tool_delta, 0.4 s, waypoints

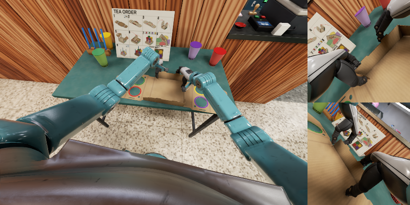R 172 500 473, -9 94 32, -26 -34 91, 83, tips 15 -2 124, 21 96 125, 4 96 125. L 30 496 518, 0 100 0, -31 0 -95, 27, tips 15 -23 124, 21 -65 126, 4 -66 126. Base. Camera 533, 0 86 51, 100 0 0

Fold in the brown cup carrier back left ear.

R500498506499500500499t501501500i500499500m500500500 L502500499500500496492t500500500i500505499m500509500
